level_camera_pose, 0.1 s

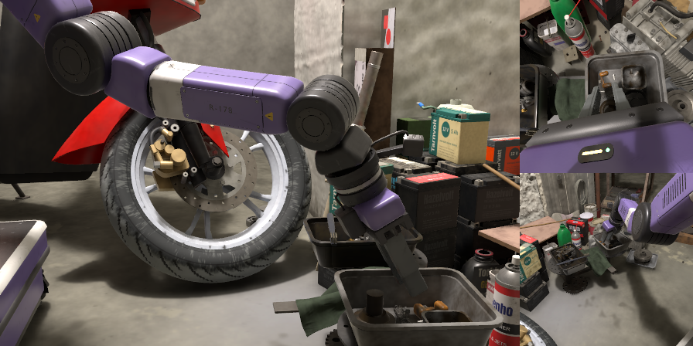R 199 310 669, 47 88 9, 18 0 -98, 27. Camera 543, 0 23 97, 100 1 0
R550578417547588509518500402027

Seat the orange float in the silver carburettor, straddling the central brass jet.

R550578417547588509519500402027
